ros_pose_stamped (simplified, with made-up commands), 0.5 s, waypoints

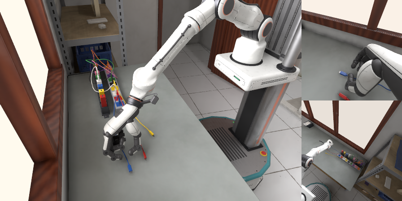R 824 347 32, -4 46 -89, 100 10 0, 9, tips 24 45 154, 25 88 157, 9 62 105, -14 57 94, -30 55 84. Base. Camera 882 820 651, -25 -76 -61, -95 31 0
pose: {position: {x: 0.8241, y: 0.3475, z: 0.0320}, orientation: {x: -0.652, y: -0.720, z: -0.160, w: 0.175}}
gripper: {position: 0.0090}
thumb: {thumb_x: 0.0242, thumb_y: 0.0447, thumb_z: 0.1543}
index: {index_x: 0.0252, index_y: 0.0883, index_z: 0.1568}
middle: {middle_x: 0.0090, middle_y: 0.0616, middle_z: 0.1053}
ring: {ring_x: -0.0141, ring_y: 0.0570, ring_z: 0.0939}
little: {little_x: -0.0302, little_y: 0.0554, little_z: 0.0844}
base: {forward: 0.0000, left: 0.0000, turn_left: 0.000}

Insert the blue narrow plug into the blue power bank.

pose: {position: {x: 0.8179, y: 0.3792, z: 0.0093}, orientation: {x: -0.648, y: -0.723, z: -0.163, w: 0.177}}
gripper: {position: 0.0084}
thumb: {thumb_x: 0.0249, thumb_y: 0.0446, thumb_z: 0.1544}
index: {index_x: 0.0252, index_y: 0.0881, index_z: 0.1567}
middle: {middle_x: 0.0089, middle_y: 0.0617, middle_z: 0.1049}
ring: {ring_x: -0.0141, ring_y: 0.0571, ring_z: 0.0939}
little: {little_x: -0.0298, little_y: 0.0554, little_z: 0.0844}
